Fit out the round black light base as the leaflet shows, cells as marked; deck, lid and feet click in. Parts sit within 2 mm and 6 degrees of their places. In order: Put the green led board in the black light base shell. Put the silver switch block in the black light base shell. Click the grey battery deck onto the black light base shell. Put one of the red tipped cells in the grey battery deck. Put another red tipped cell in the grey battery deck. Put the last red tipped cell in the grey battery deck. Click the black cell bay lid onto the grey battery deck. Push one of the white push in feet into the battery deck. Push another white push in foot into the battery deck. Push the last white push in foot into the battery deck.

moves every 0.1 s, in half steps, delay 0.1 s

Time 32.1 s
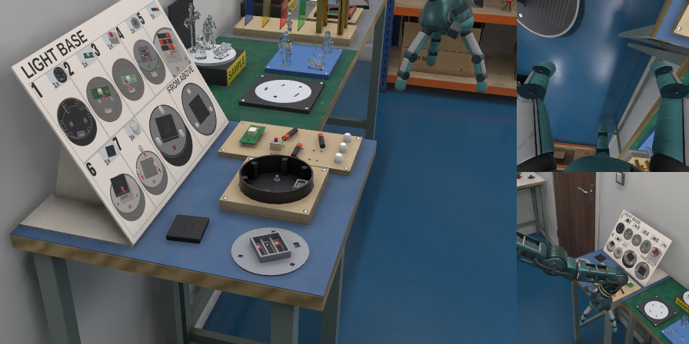C531 R584623549500600500417500556148t500416653i573542653m427542653e614541517

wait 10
B500500504
B500500514
B500500528
R498500498 B500500542
B500500555
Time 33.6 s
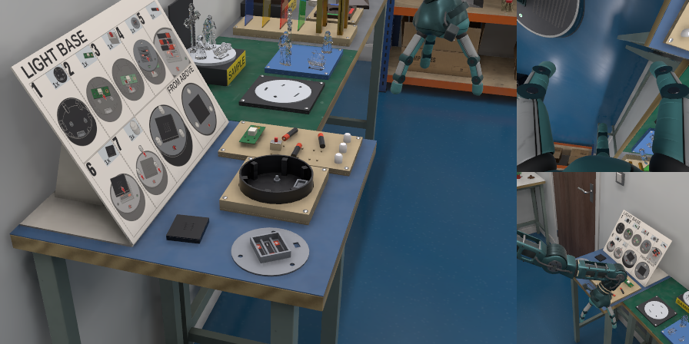C531 R579623545500600500414500552148t500416653i573542653m427542653e612541515

B500500565
R498500498 B500500573
B500500577
B500500580
R501500498 B500500579
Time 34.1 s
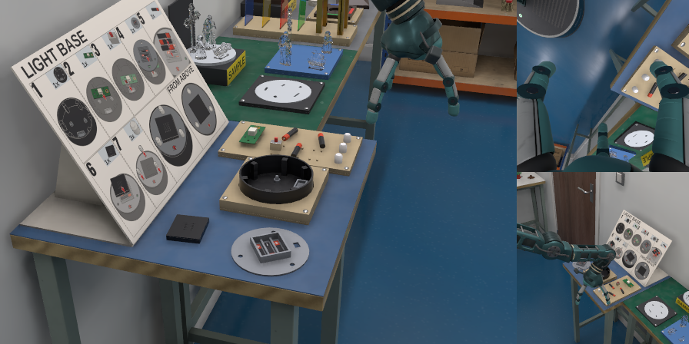C531 R561623517500600500404500529148t500416653i573542653m427542653e600540497

B500500577
B500500571
B500500563
R501500503 B500500552
B500500540
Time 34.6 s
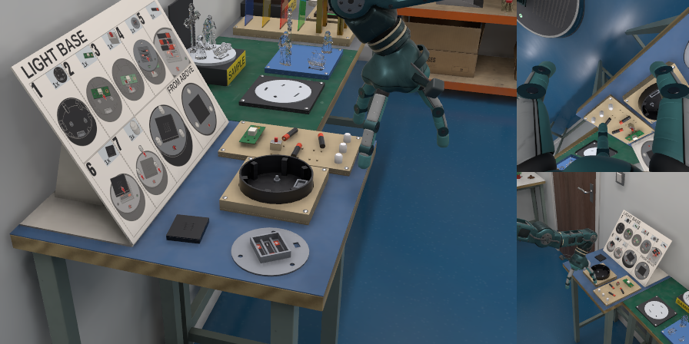C531 R550623484500600500400500505148t500416653i573542653m427542653e592540474

B500500526
R501498503 B500500512
B506500502
R500500503 B517500499
B531500499
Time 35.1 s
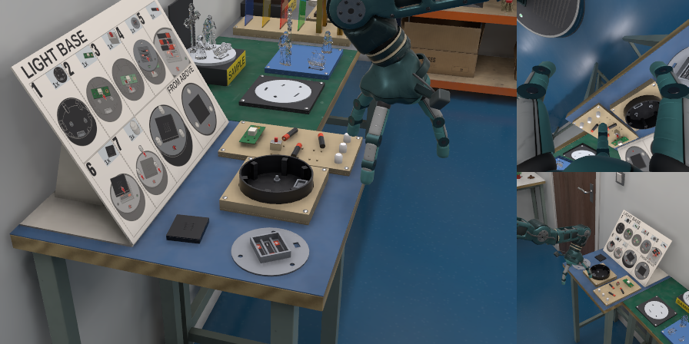C531 R548623476500600500400500498148t500416653i573542653m427542653e591541467

B544500499
B554500500
B562500500
R497502500 B566500500
B567500500
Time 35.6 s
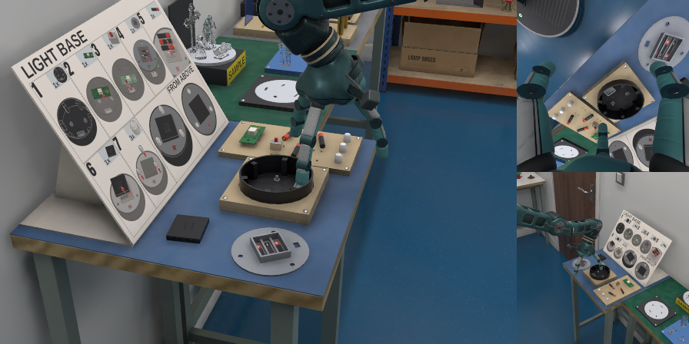C531 R522623476500600500400500498148t500416653i573542653m427542653e568541467

B564500500
B560500500
B552500500
B542500500
B529500500
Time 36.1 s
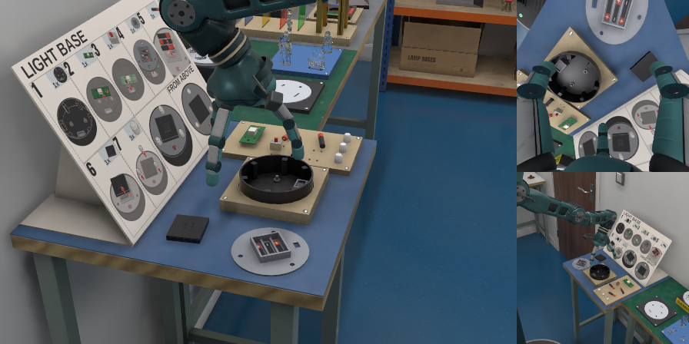C531 R491623475500600500400500498148t500416653i573542653m427542653e537541466

B516500500
hold
hold
hold
hold
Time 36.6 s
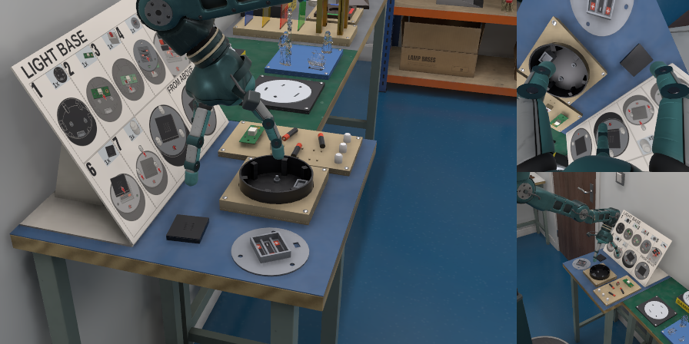C531 R486623475500600500400500498148t500416653i573542653m427542653e528541466

hold
hold
hold
hold
hold
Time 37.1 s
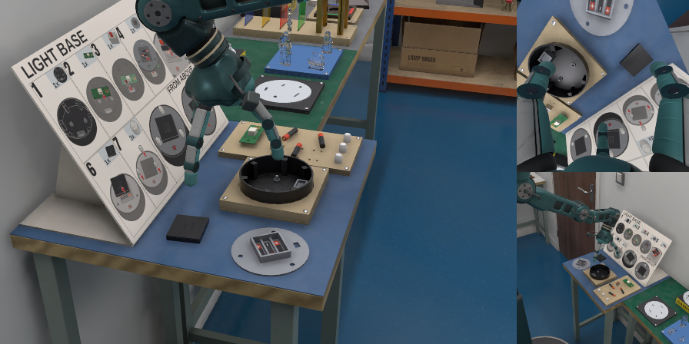C531 R485623475500600500400500498148t500416653i573542653m427542653e529541466

E491500
E466500
E432500
E398500
E374500
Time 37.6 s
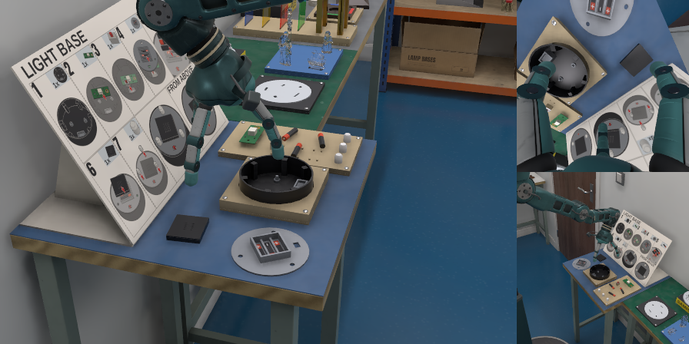C531 R486623475500600500400500498148t500416653i573542653m427542653e529541466

E364500
E371500
E395500
E431500
hold
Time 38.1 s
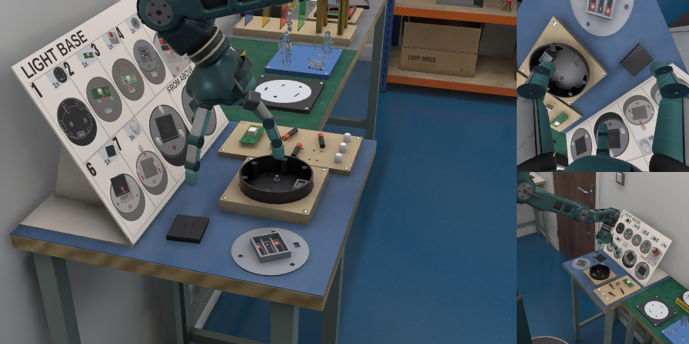C531 R486623475500600500400500498148t500416653i573542653m427542653e529541466

hold
hold
hold
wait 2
R485496508502492508500t500502500i499499500m501499500
R471492518502482516500t500507500i494497500m506497500
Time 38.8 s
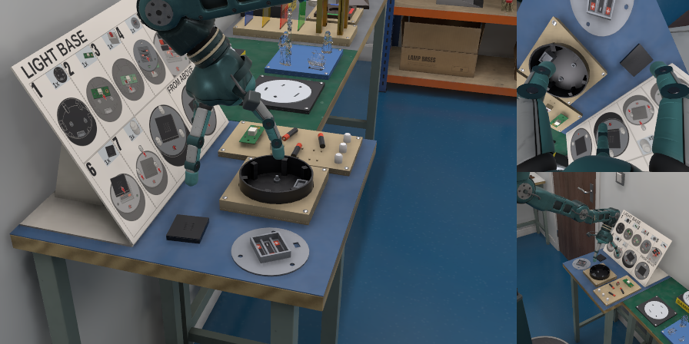C531 R486623475500600500400500498148t500416653i573542653m427542653e529541466

R472490528502468516500t500512500i490494500m510494500
R483490537505454511500t500511500i490494500m510494500
R498490548507438504500t500508500i491495500m509495500
R511490557508428498500t500505500i491495500m509495500
R518492561507422494500t500504500i491495500m509495500
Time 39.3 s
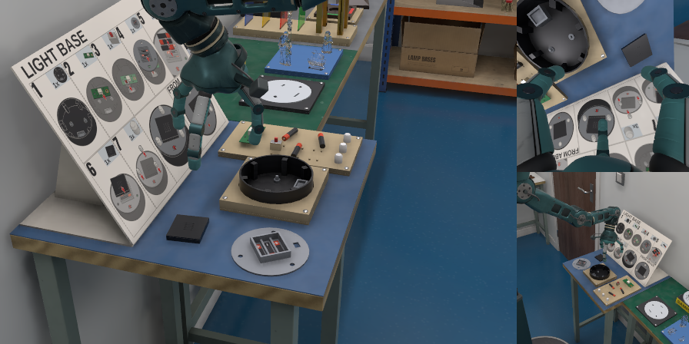C531 R480621483490599501407491466124t500430653i561535653m439535653e533547466

R523492564506418492500t500506500i491495500m509495500
R525494564506418492500t500507500i491495500m509495500
R526494561506420492500t500508500i490494500m510494500
R528496559504422491500t500508500i490494500m510494500
R529498557502426491500t500508500i490494498m510494498
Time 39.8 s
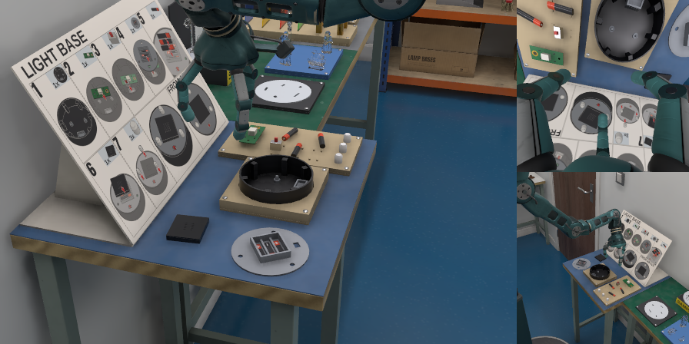C531 R486619499495600500451498413097t500439653i547527653m453527653e544557469

R524502552500432494500t500508500i490494493m510494493
R518504547499440496500t500508499i490494488m510494488
R512504540500448498500t500510499i489494486m511494486
R508504531500458500500t500512493i490494490m510494490
R504506522502470501500t500512490i491495495m509495495
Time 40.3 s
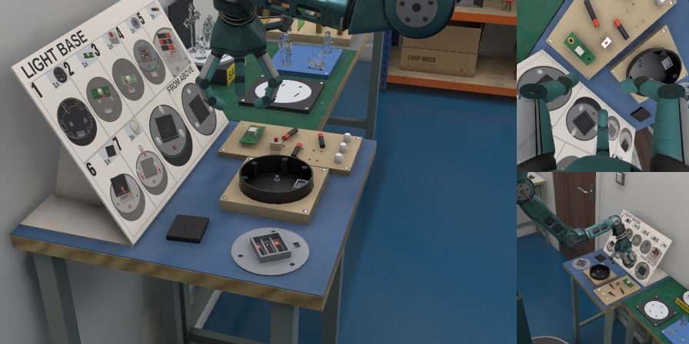C531 R491619512500600499506499400062t500452652i530517641m470517641e554564472

R502506514500480500500t500511486i492495498m508495498
R502504508500490500500t500512490i495497500m505497500
Rt500509494
Rt500507498
Rt500505500
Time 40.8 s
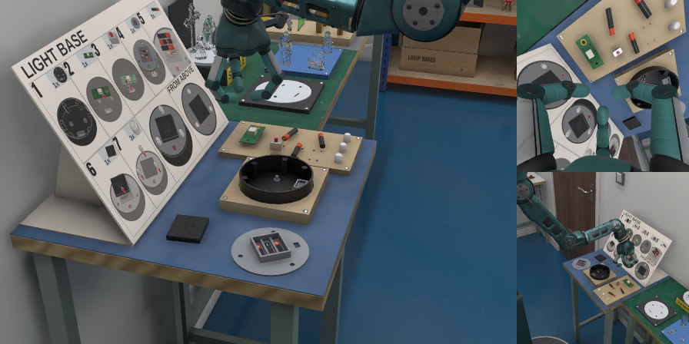C531 R492620516500600500523500403033t500471637i520512637m480512637e557565473

Rt500502501
Rt500503500
hold
hold
R500488500
R500474500
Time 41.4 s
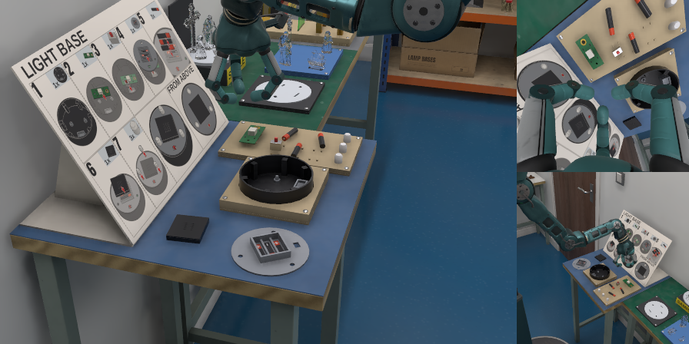C531 R492620516500600500522500403029t500477637i520511637m480511637e557565473

R501456506
R503442512
R506434525
R510434539
R512450548
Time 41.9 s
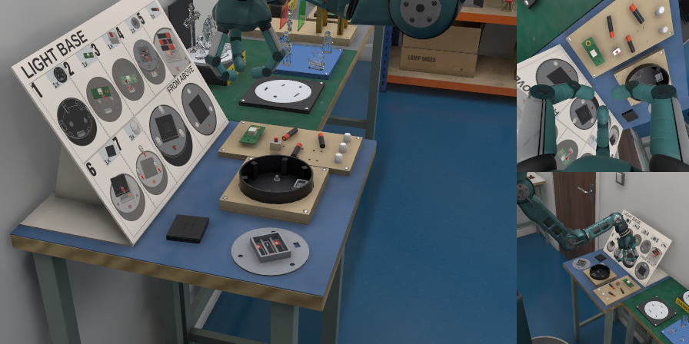C531 R493608518500600500522500403029t500477637i520511637m480511637e556564475

R512468546
R511488536
R506496525
R503500512
hold
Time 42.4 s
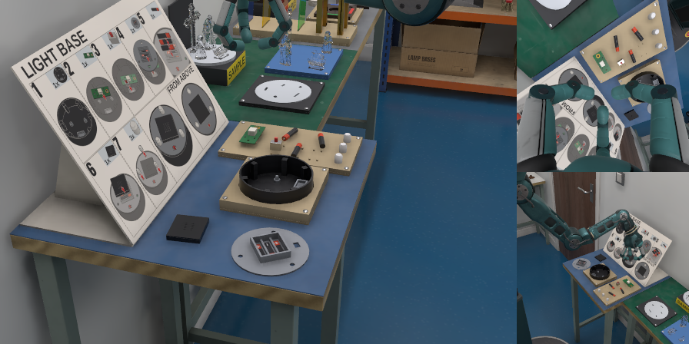C531 R495601528500600500522500403029t500477637i520511637m480511637e555562480

hold
hold
R500504500
R500514500e502514500
R500526500e500528500
R500540500e500542500
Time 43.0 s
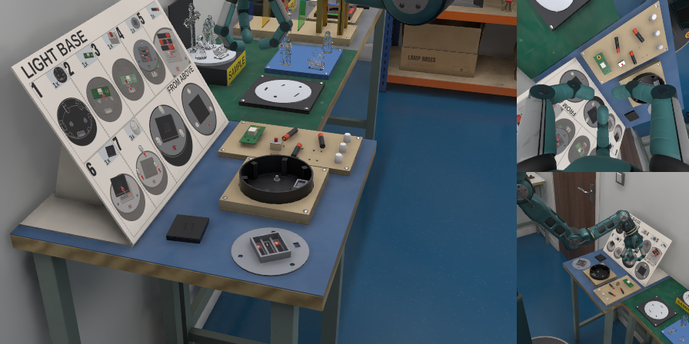C531 R496602529500600500522500403029t500477637i520511637m480511637e555562481

R498550500e502546500
R500558500e504548499
R500552500e502546500
R500544500e502546500
R500544500e500546500
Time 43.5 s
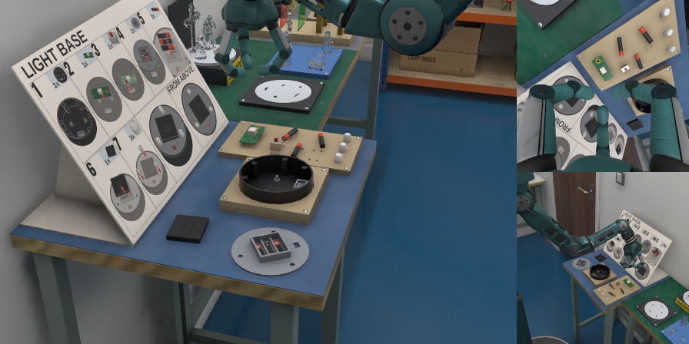C531 R496615529500600500522500403029t500477637i520511637m480511637e555574480

R500544500e502546500
R500546500e502546500
R500542500e500546500
R500544500e500546500
R500544500e500546500
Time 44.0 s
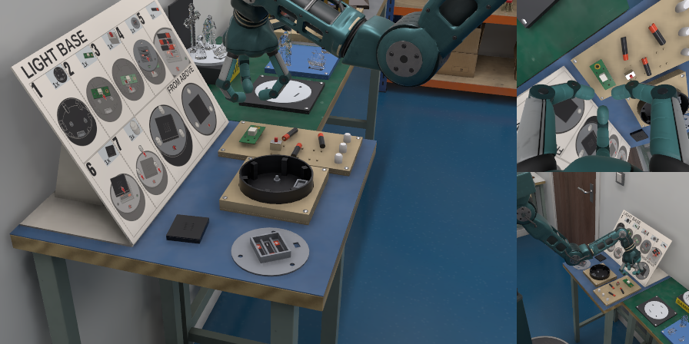C531 R496626529500600500522500403029t500477637i520511637m480511637e555585480

R500544500e502546500
R500536500e500544500
R500522500e498534500
hold
hold
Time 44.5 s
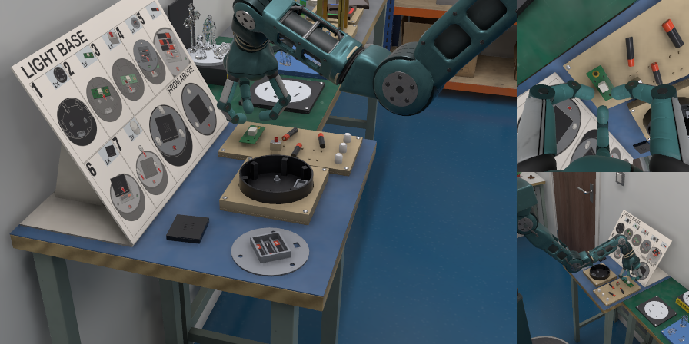C531 R496636529500600500522500403029t500477637i520511637m480511637e555596481

hold
hold
hold
R500506500
R500512500500498500500
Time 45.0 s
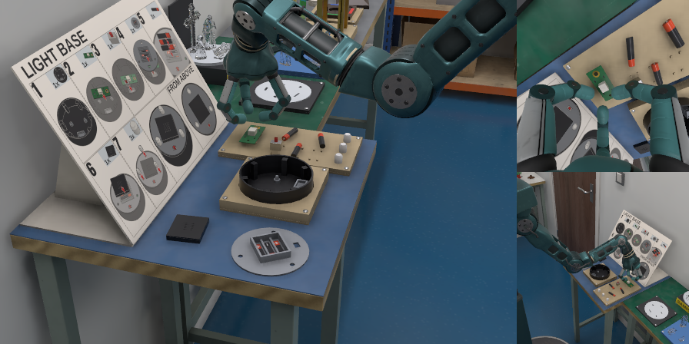C531 R496636529500600500522500403029t500477637i520511637m480511637e555597481

R502518500
R502520500
R500522500
R500522500
R500518500
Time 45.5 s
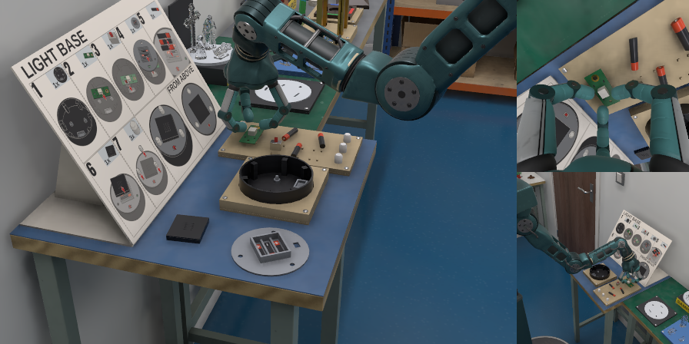C531 R496641529500600500523500403029t500477637i520511637m480511637e556597480

R500510500
R500504500
hold
hold
Rt500502500i497498500m503498500
Rt500504500i495497500m505497500
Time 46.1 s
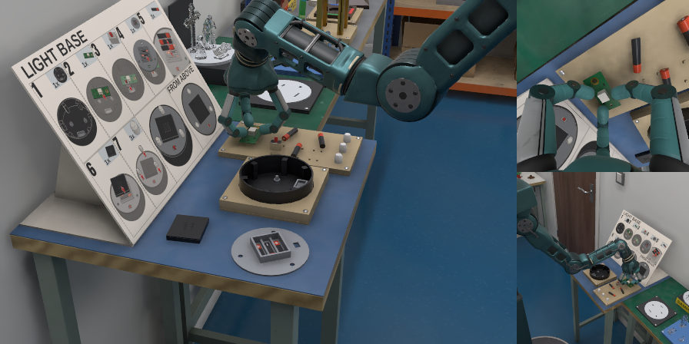C531 R496643529500600500523500403029t500477637i520511637m480511637e556598480

Rt500504500
Rt500504500i495497500m505497500
Rt500504500i495497500m505497500
Rt500504500i495497500m505497500
Rt500504500i498499500m502499500
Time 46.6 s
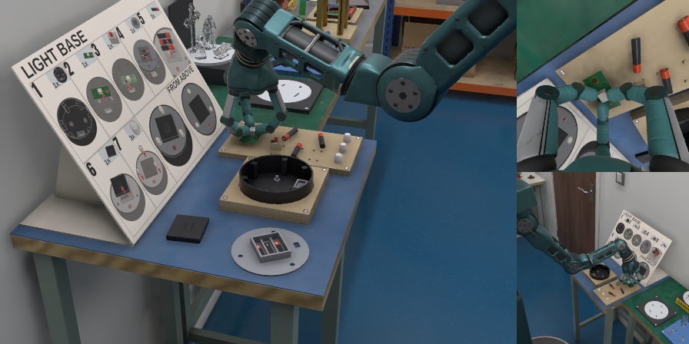C531 R496643529500600500523500403014t500483637i513507637m487507637e556598480

Rt500501498i497498497m503498497
Rt500502497i495497495m505497495
hold
R500500500i496498497m504498497
R500490500
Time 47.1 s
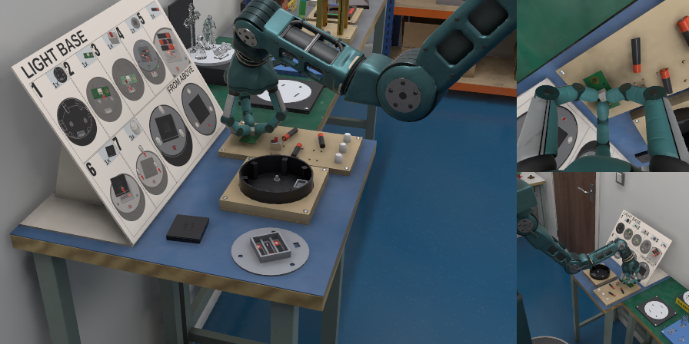C531 R496642529500600500523500403013t500484636i512507636m488507636e556598480

R500478498
R500458492
R503444481
R509436456
R515440430
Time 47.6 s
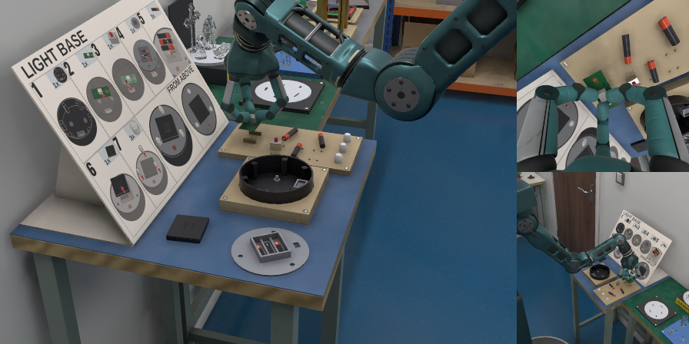C531 R496633526500600500523500403013t500484636i512507636m488507636e555597480

R519456406
R522474393
R523498389
R522516391
R519534406
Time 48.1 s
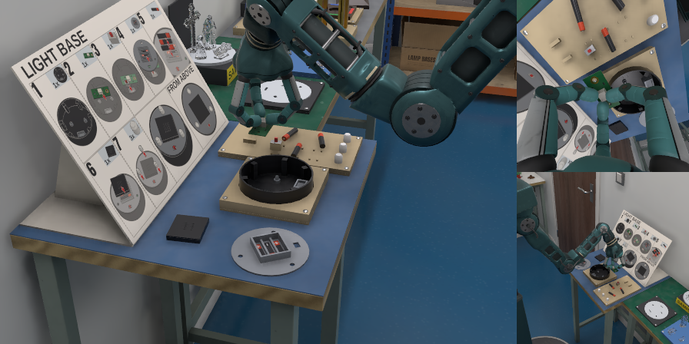C531 R501626502500600500523501403013t500484636i512507636m488507636e559602469

R516546424
R511552448
R506550467
R502540485
R500530494
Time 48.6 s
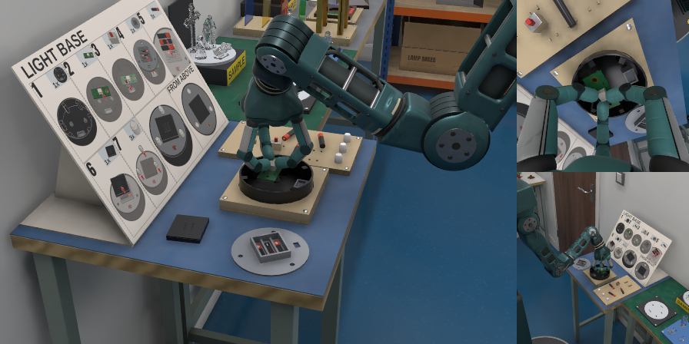C531 R504637486500600500523500403013t500484636i512507636m488507636e567607461

R500516498
hold
hold
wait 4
R501502498498498499500
R501504498498496499500
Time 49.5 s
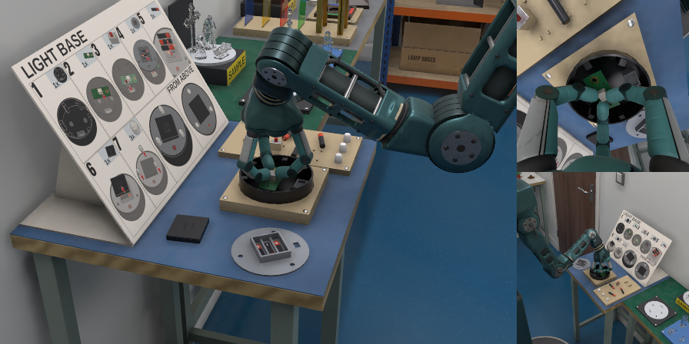C531 R504640486500600500523500403013t500484636i512507636m488507636e569608460

R500508498
R500512498
R500512498
R500508500
hold
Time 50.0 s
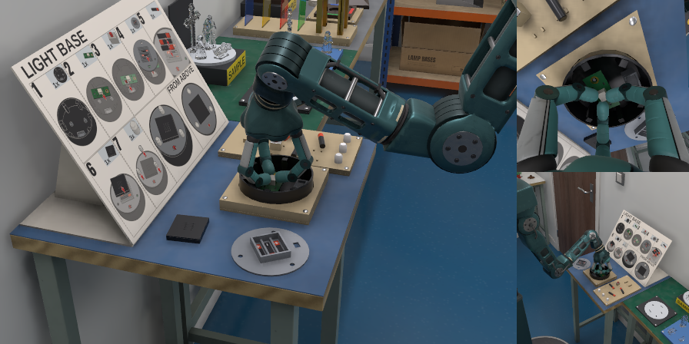C531 R505643485501600499525499403013t500484636i512507636m488507636e570608460

hold
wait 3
Rt500501500i498498499m502498499
Rt500501500i499500500m501500500
Rt500499500i501501500m499501500
Rt500498500i502501500m498501500
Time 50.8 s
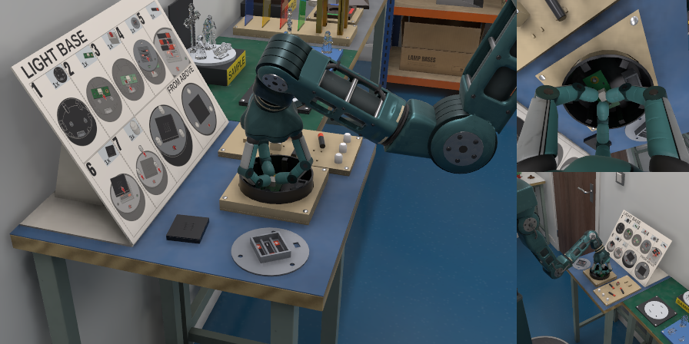C531 R505643486501600499525499403013t500484636i512507637m488507637e570608460

Rt500497500i503502500m497502500
Rt500498500i504502500m496502500
hold
hold
R500498500
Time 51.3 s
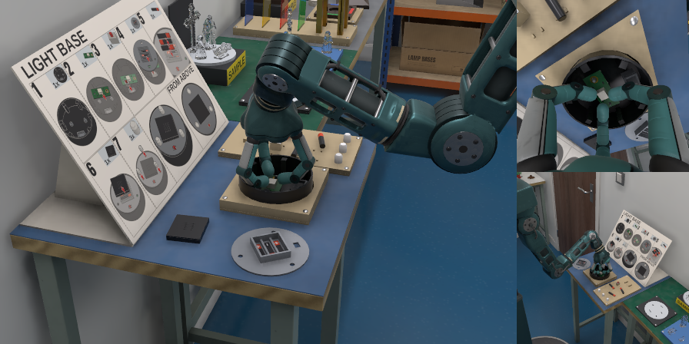C531 R505643486501600499525499403020t500481636i516509636m484509636e570608460

R500496500
R500486500
R500472500
R500458500
R500448500
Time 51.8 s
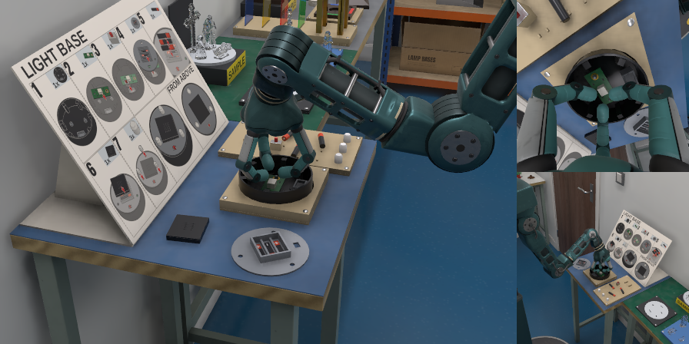C531 R505639485501600499525499403021t500481636i516509636m484509636e569608460

R500452500
R500466500
R500482500
hold
hold
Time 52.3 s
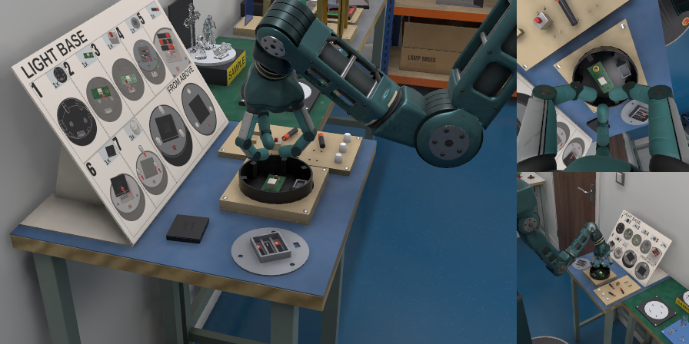C531 R505630486501600499525499403021t500481636i516509636m484509636e565606461

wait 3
Rt500498503i502501503m498501503
Rt500484512i514508512m486508512
Rt500463518i534520518m465520518
Rt500447514i548528513m451528513
Rt500455505i543525504m457525504
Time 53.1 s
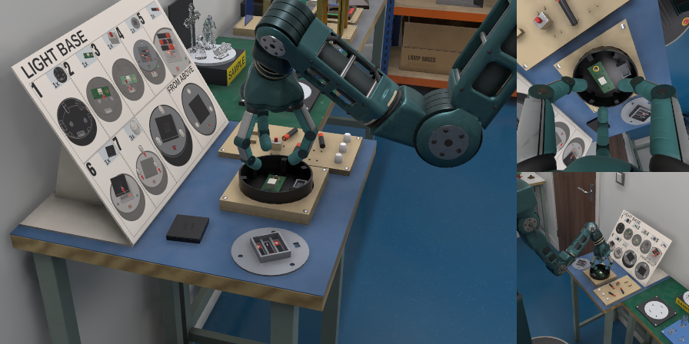C531 R505630486501600499525499403072t500455652i538522653m462522653e565606461

Rt500470498
hold
hold
hold
R500498500500498500500t500511500i496497500m504497500
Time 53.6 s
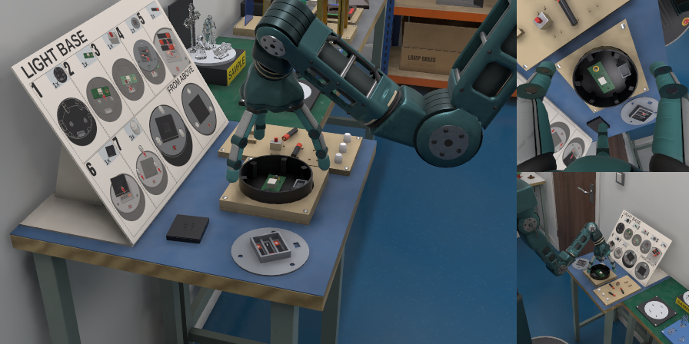C531 R505630486501600499525499403148t500416653i573542653m427542653e565606461

R500498502t500514500i491495500m509495500
R499498504498498500500i491495499m509495499
R500498506498496500500t500506499i492495499m509495499
R501496510498494500500t500504499i491495499m509495499
R501498512498494500500t500504500i490494500m510494500
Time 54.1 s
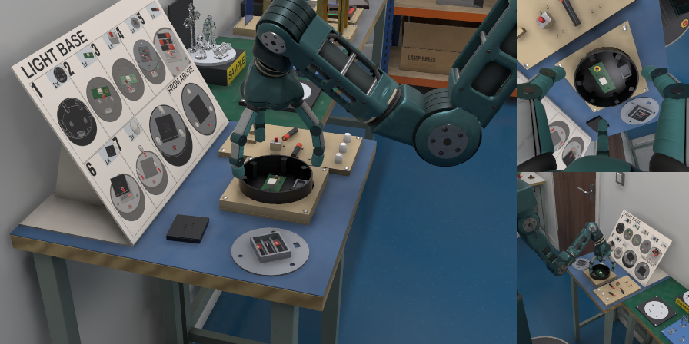C531 R504630486501600498527498404124t500431652i561535653m439535652e565606461

R502498514498494500500t500505500i490494500m511494500
R502498514498492500500t500507500i489494500m511494500
R502498516496490501500t500508500i490494500m511494500
R501498518496490501500t500508500i490494500m511494500
R502498522497488503500t500508500i489494500m511494500
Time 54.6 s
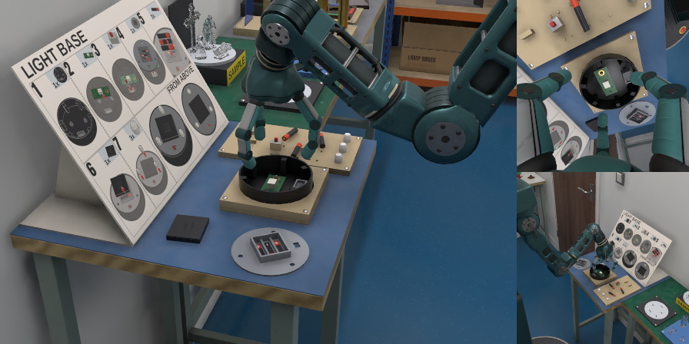C531 R505629490500600495534495406093t500440652i546526652m455526652e565606463

R502500524497488503500t500508500i490494500m510494500
R503500526497486503500t500508500i490494500m510494500
R503500526496486501500t500510500i490494500m510494500
R501500529494484501500t500512500i490494500m510494500
R502502531495484503500t500512500i490494500m509495500
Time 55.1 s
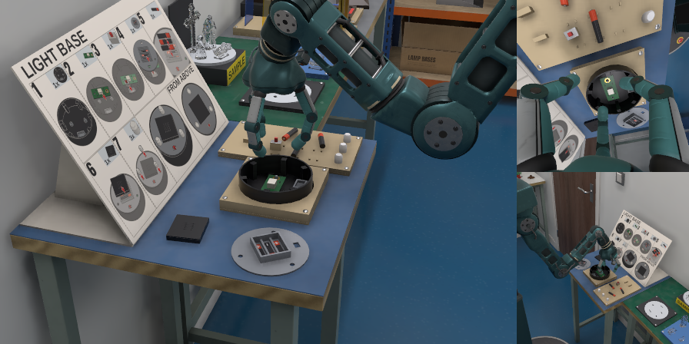C531 R505629496500600492545493411061t500454652i531518652m470517652e566606467

R502502532495484503500t500512500i496497500m504498500
R504502530495484503500t500512500i495497500m504498500
R502502531495484503500i499500500m501500500
R501502529495484505500t500502499i493496498m506496498
R501502529495484505500t500502500i499499500m501499500
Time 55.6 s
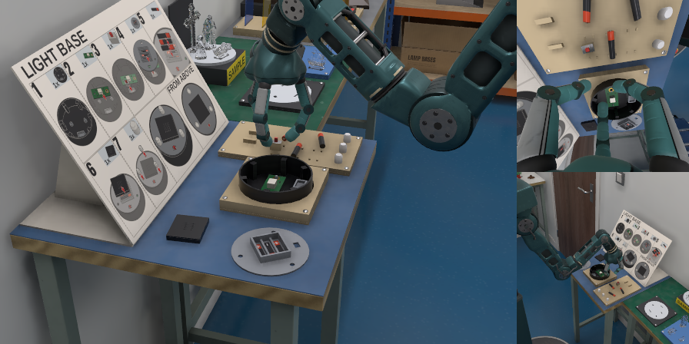C531 R506630504498599487558490419038t500471652i523513653m477513652e567605472

R503502526497486503500i499499500
R502504524497488503500t500505499i497498499m503498499
R502504522497488503500t500503500i501501500m499501500
R501504520497490503500t500502499i498499499m503498499
R501504518497490503500t500500501i503501501m498501501
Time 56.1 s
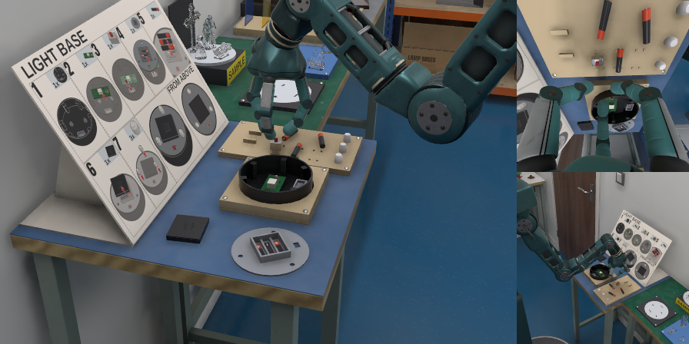C531 R506631510497598483568489427031t500475652i520511652m480512652e568605476

R502506516497490503500
R502506516499492502500
R502506514499494502500
R501506512499494502500
R500506508499494502500
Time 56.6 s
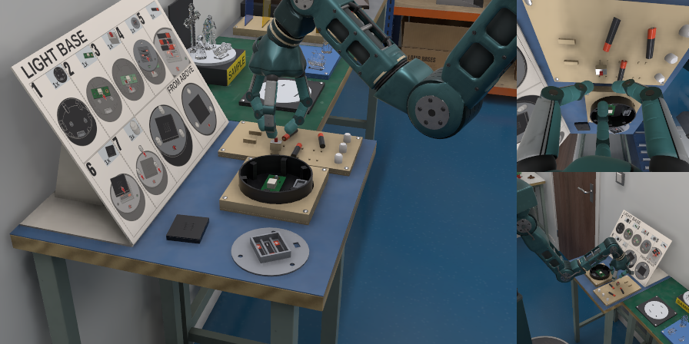C531 R506632514496598480573489432034t500474653i522513652m479512652e568604479

R500506506
R500506506498498500500
R501506504498498500500
R500506502500498500500
hold
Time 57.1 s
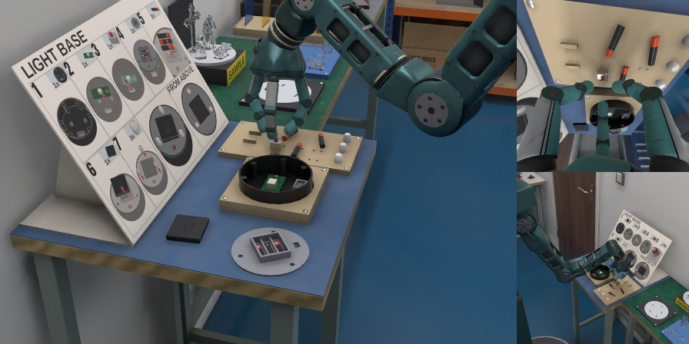C531 R506634516496598479575489435034t500474653i522513652m479512652e569604480

R500502500
hold
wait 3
R500504500
R500510500500502500500
R500516500
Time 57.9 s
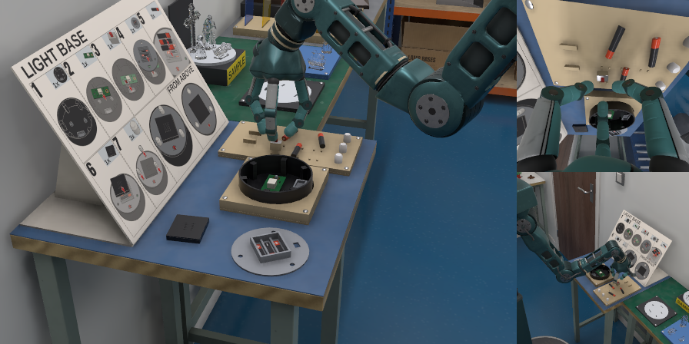C531 R506635516496598479575489435034t500474653i522513652m479512652e569604479

R500520500500502500500
R501522498
R501520498
R500514500
R499510502
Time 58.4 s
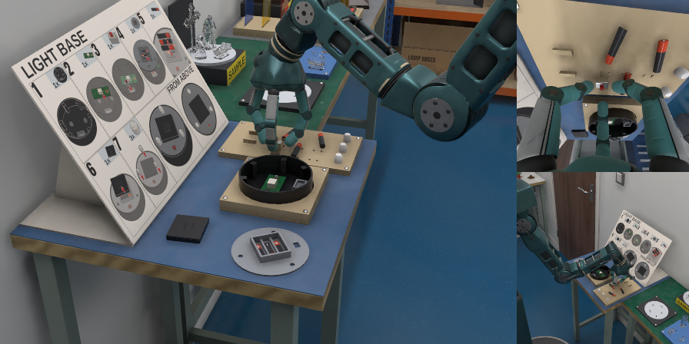C531 R507640516496598479574489434034t500474653i522513652m479512652e570605478

hold
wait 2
Rt500503500i498499500m502499500
Rt500505500i496498500m504498500
Rt500505500
Rt500505500i496498500m504498500
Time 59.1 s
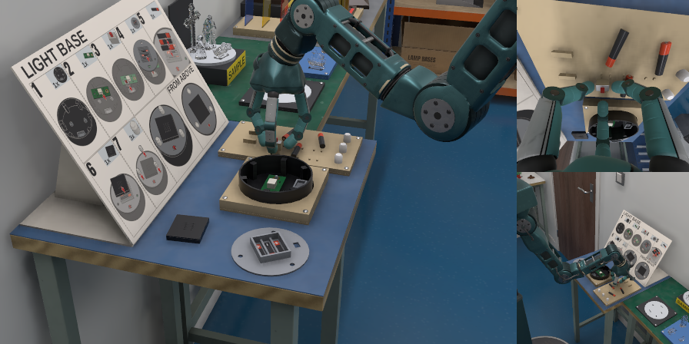C531 R506640516496598479574489434030t500477653i520512652m480512652e571605478

Rt500504500i496498500m504498500
Rt500504498i495497498m505497498
Rt500508496i489494495m510494495
Rt500512494i484491491m514492492
hold
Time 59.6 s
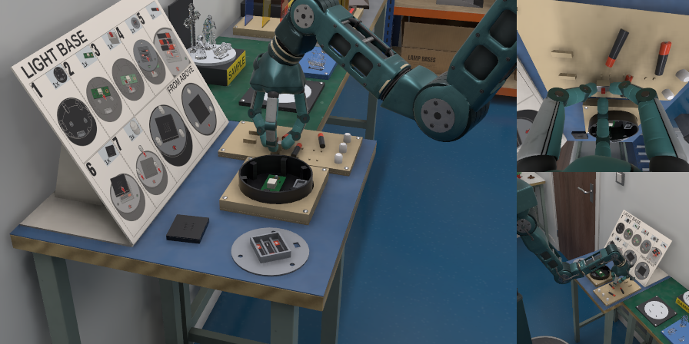C531 R506640516496598479574489434018t500482652i517510652m487507651e571605478

R500496500t500513495i484491492m507496496
R500492500
R500486500
R500484498
R500486500
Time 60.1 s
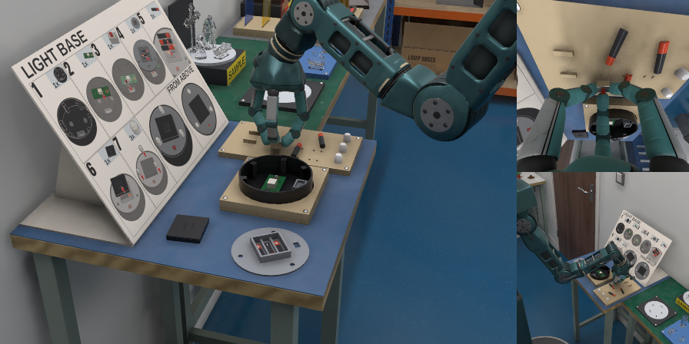C531 R506639516496598479574489434009t500483652i516509652m498501644e570605478

R500490500t500511495i485491492m499501501
R500494500i486492492
Rt500510495i487492493m498501502
hold
Rm498501501
